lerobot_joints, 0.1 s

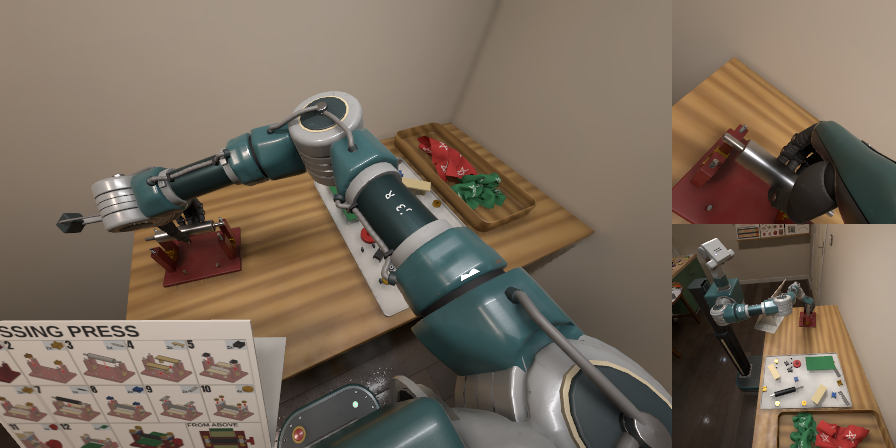R joints 94 -1 -105 80 58 -76 94, 582 166 917, -1 -1 -100, 100 -7 -1, 23, tips 15 28 124, 21 66 125, 4 66 125, -12 66 122, -28 63 110. Torso joints 675. Base. Head -23 52. Camera 124 -30 1389, 57 -24 -79, -39 -92 0
{"j1.pos": 93.6, "j2.pos": -0.9, "j3.pos": -105.2, "j4.pos": 80.1, "j5.pos": 58.3, "j6.pos": -75.6, "j7.pos": 93.5, "grip.pos": 24, "thumb_x.pos": 14.6, "thumb_y.pos": 27.8, "thumb_z.pos": 124.0, "index_x.pos": 20.7, "index_y.pos": 66.2, "index_z.pos": 125.0, "middle_x.pos": 3.8, "middle_y.pos": 66.0, "middle_z.pos": 125.1, "ring_x.pos": -12.3, "ring_y.pos": 66.1, "ring_z.pos": 121.9, "little_x.pos": -27.9, "little_y.pos": 63.3, "little_z.pos": 109.5, "t1.pos": 674.6, "forward.pos": 0.0, "left.pos": 0.0, "turn_left.pos": 0.0, "pan.pos": -22.9, "tilt.pos": 51.9}

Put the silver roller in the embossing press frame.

{"j1.pos": 93.3, "j2.pos": -1.6, "j3.pos": -105.1, "j4.pos": 79.5, "j5.pos": 57.9, "j6.pos": -77.0, "j7.pos": 94.3, "grip.pos": 9, "thumb_x.pos": 14.3, "thumb_y.pos": 54.5, "thumb_z.pos": 114.2, "index_x.pos": 20.1, "index_y.pos": 52.4, "index_z.pos": 120.8, "middle_x.pos": 4.3, "middle_y.pos": 56.9, "middle_z.pos": 121.4, "ring_x.pos": -12.5, "ring_y.pos": 62.1, "ring_z.pos": 120.7, "little_x.pos": -27.9, "little_y.pos": 63.6, "little_z.pos": 109.5, "t1.pos": 674.7, "forward.pos": 0.0, "left.pos": -0.1, "turn_left.pos": 0.0, "pan.pos": -22.9, "tilt.pos": 51.9}
